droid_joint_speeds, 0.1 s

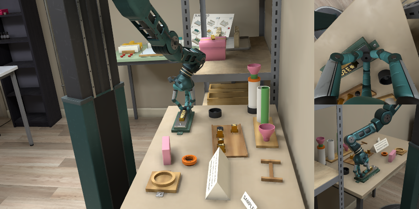R joints -91 36 35 26 -101 41, 22 412 46, 0 0 -100, 66 75 0, 21, tips 0 -19 151, 16 9 151, -16 9 152. Torso joints 816. Base. Camera 850 -805 647, -59 72 -36, 79 60 -10

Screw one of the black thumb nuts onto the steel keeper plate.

[0.15, -0.45, 0.88, 0.62, 0.19, 1.27, 0.96, 0.000, 0.000, 0.000, 0.000, 0.000, 0.000, 0.000, 0.000, 0.000, -0.001, 0.000, 0.000, 0.00]
